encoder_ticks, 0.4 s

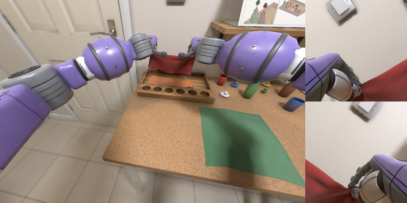R joints 133 28 -98 78 -159 51 -96, 796 -104 168, 63 -2 -78, 78 -2 63, 0, tips 16 46 121, 26 55 125, 4 56 124, -12 51 122. L joints 120 26 -75 76 16 -52 66, 801 87 169, 63 -2 -77, -77 2 -63, 0, tips 17 -46 122, 20 -59 126, 4 -54 124, -13 -50 122. Torso joints 253. Base. Head 8 42. Camera 213 12 362, 74 10 -67, 14 -99 0
3565,2368,929,2940,242,2632,955,0,16,46,121,26,55,125,4,56,124,-12,51,122,3408,2341,1190,2914,2234,1454,2803,0,17,-46,122,20,-59,126,4,-54,124,-13,-50,122,253,0,0,2048,2139,2526

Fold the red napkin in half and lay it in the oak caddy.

3530,2302,922,2790,186,2545,984,0,19,68,109,20,38,117,4,47,120,-12,51,122,3391,2275,1196,2756,2177,1564,2811,0,19,-69,109,20,-37,117,5,-47,121,-13,-51,122,253,0,0,2048,2139,2527
